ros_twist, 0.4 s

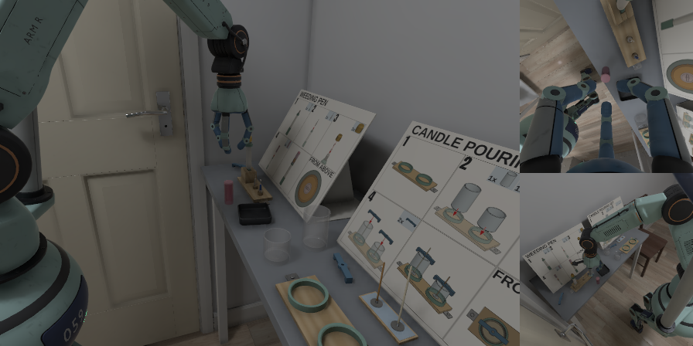R 322 358 980, 0 0 -100, 73 -68 -1, 36, tips 0 -26 146, 23 13 146, -23 13 147. Base. Camera 336 -452 1230, 7 92 -38, 100 -7 1

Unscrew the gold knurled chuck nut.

twist: {linear: {x: 0.069, y: 0.152, z: 0.126}, angular: {x: -0.01, y: 0.01, z: -1.52}}
gripper: {position: 0.030}
thumb: {thumb_x: 0.000, thumb_y: -0.004, thumb_z: 0.003}
index: {index_x: 0.005, index_y: 0.002, index_z: 0.003}
middle: {middle_x: -0.004, middle_y: 0.003, middle_z: 0.004}
cmd_vel: {linear: {x: 0.000, y: 0.000}, angular: {z: 0.000}}
